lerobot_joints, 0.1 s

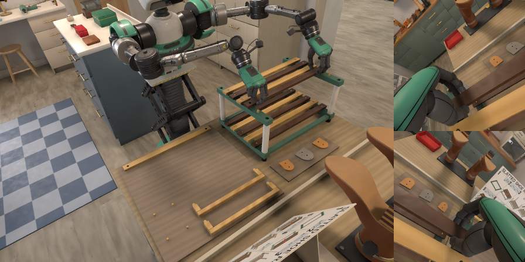R joints 97 4 -82 68 54 -80 65, 614 81 245, 0 1 -100, 100 0 0, 23, tips 14 28 124, 23 66 125, 6 66 125, -10 43 56, -22 42 51. L joints 101 67 -88 80 81 -61 15, 614 417 245, -1 1 -100, -100 0 1, 23, tips 15 -28 124, 24 -66 125, 6 -66 125, -10 -43 56, -22 -42 51. Torso joints 246. Base. Camera 1251 -521 839, -68 35 -65, 53 84 -11
{"right_j1.pos": 97.3, "right_j2.pos": 4.2, "right_j3.pos": -82.4, "right_j4.pos": 68.1, "right_j5.pos": 54.2, "right_j6.pos": -80.3, "right_j7.pos": 64.8, "right_grip.pos": 24, "right_thumb_x.pos": 14.5, "right_thumb_y.pos": 27.7, "right_thumb_z.pos": 124.3, "right_index_x.pos": 23.4, "right_index_y.pos": 65.7, "right_index_z.pos": 125.1, "right_middle_x.pos": 6.0, "right_middle_y.pos": 65.7, "right_middle_z.pos": 125.3, "right_ring_x.pos": -9.8, "right_ring_y.pos": 43.0, "right_ring_z.pos": 56.0, "right_little_x.pos": -21.9, "right_little_y.pos": 42.2, "right_little_z.pos": 50.9, "left_j1.pos": 100.9, "left_j2.pos": 66.8, "left_j3.pos": -87.5, "left_j4.pos": 80.3, "left_j5.pos": 80.9, "left_j6.pos": -60.8, "left_j7.pos": 15.5, "left_grip.pos": 24, "left_thumb_x.pos": 14.8, "left_thumb_y.pos": -28.0, "left_thumb_z.pos": 124.3, "left_index_x.pos": 24.0, "left_index_y.pos": -65.7, "left_index_z.pos": 125.3, "left_middle_x.pos": 6.5, "left_middle_y.pos": -66.0, "left_middle_z.pos": 125.2, "left_ring_x.pos": -10.2, "left_ring_y.pos": -43.3, "left_ring_z.pos": 55.8, "left_little_x.pos": -21.9, "left_little_y.pos": -41.6, "left_little_z.pos": 51.2, "t1.pos": 246.2, "forward.pos": 0.0, "left.pos": 0.0, "turn_left.pos": 0.0}

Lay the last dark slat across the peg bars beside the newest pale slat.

{"right_j1.pos": 96.8, "right_j2.pos": 4.4, "right_j3.pos": -82.6, "right_j4.pos": 68.5, "right_j5.pos": 53.7, "right_j6.pos": -80.1, "right_j7.pos": 65.2, "right_grip.pos": 8, "right_thumb_x.pos": 16.8, "right_thumb_y.pos": 45.1, "right_thumb_z.pos": 119.5, "right_index_x.pos": 22.6, "right_index_y.pos": 58.6, "right_index_z.pos": 123.3, "right_middle_x.pos": 5.6, "right_middle_y.pos": 56.9, "right_middle_z.pos": 122.1, "right_ring_x.pos": -10.0, "right_ring_y.pos": 42.8, "right_ring_z.pos": 55.9, "right_little_x.pos": -21.4, "right_little_y.pos": 41.8, "right_little_z.pos": 51.2, "left_j1.pos": 100.4, "left_j2.pos": 67.0, "left_j3.pos": -87.6, "left_j4.pos": 80.6, "left_j5.pos": 80.7, "left_j6.pos": -60.2, "left_j7.pos": 15.6, "left_grip.pos": 8, "left_thumb_x.pos": 16.7, "left_thumb_y.pos": -46.4, "left_thumb_z.pos": 118.7, "left_index_x.pos": 22.6, "left_index_y.pos": -55.7, "left_index_z.pos": 122.6, "left_middle_x.pos": 6.0, "left_middle_y.pos": -58.0, "left_middle_z.pos": 122.3, "left_ring_x.pos": -10.5, "left_ring_y.pos": -42.8, "left_ring_z.pos": 55.9, "left_little_x.pos": -21.3, "left_little_y.pos": -41.2, "left_little_z.pos": 51.6, "t1.pos": 246.3, "forward.pos": 0.0, "left.pos": 0.0, "turn_left.pos": 0.0}
